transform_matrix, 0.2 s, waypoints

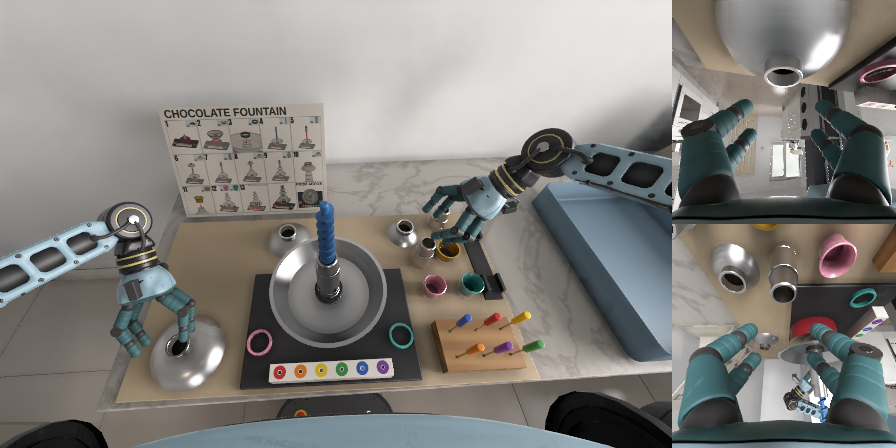R 454 -237 180, 0 57 -82, -100 0 0, 54, tips 19 -35 131, 19 35 131, -19 35 131, -19 -35 131. L 266 311 115, -72 -20 -67, 26 -97 0, 64, tips 19 40 131, 19 -40 131, -19 -40 131, -19 40 131. Base. Head -3 54. Camera 126 -3 645, 59 -3 -81, -5 -100 0
right matrix: -0.001 -1.000 -0.002 0.454 -0.818 0.000 0.575 -0.237 -0.575 0.003 -0.818 0.180; gripper: 0.054; thumb: 0.019 -0.035 0.131; index: 0.019 0.035 0.131; middle: -0.019 0.035 0.131; ring: -0.019 -0.035 0.131
left matrix: 0.647 0.261 -0.717 0.266 0.173 -0.965 -0.195 0.311 -0.743 0.002 -0.670 0.115; gripper: 0.064; thumb: 0.019 0.040 0.131; index: 0.019 -0.040 0.131; middle: -0.019 -0.040 0.131; ring: -0.019 0.040 0.131
base: 0.000 0.000 0.000
head: -0.047 0.941

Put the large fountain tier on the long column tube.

right matrix: -0.001 -1.000 -0.002 0.454 -0.818 0.000 0.576 -0.237 -0.576 0.003 -0.818 0.180
left matrix: 0.647 0.261 -0.717 0.265 0.173 -0.965 -0.195 0.311 -0.743 0.002 -0.669 0.111; index: 0.019 -0.041 0.131
head: -0.049 0.941
